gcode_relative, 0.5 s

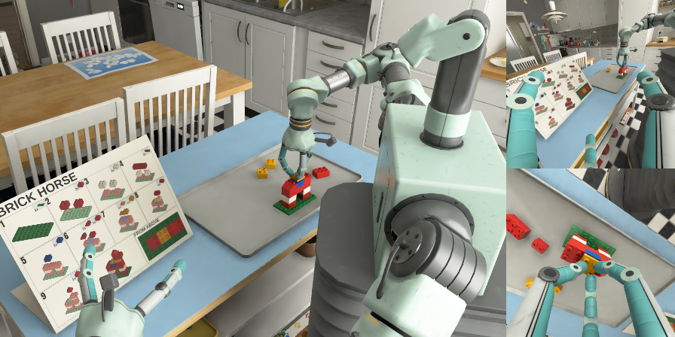R 288 -425 935, 0 0 -100, 56 83 0, 14, tips 0 -15 147, 12 8 146, -13 8 146. L 486 233 1116, 11 -98 -14, -91 -16 38, 142, tips 0 82 147, 71 -41 147, -71 -41 147. Base. Camera 203 729 1676, 15 -83 -54, -98 -19 1

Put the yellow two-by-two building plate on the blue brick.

T1 G91 G1 X0.3 Y1.0 Z1.2 A0.0 B0.0 C0.0 S0.0
T1 M100 (thumb) 0.0 2.8 -1.1
T1 M100 (index) -3.9 -2.1 -1.6
T1 M100 (middle) 3.9 -2.2 -2.0
T2 G91 G1 X-0.1 Y0.5 Z0.0
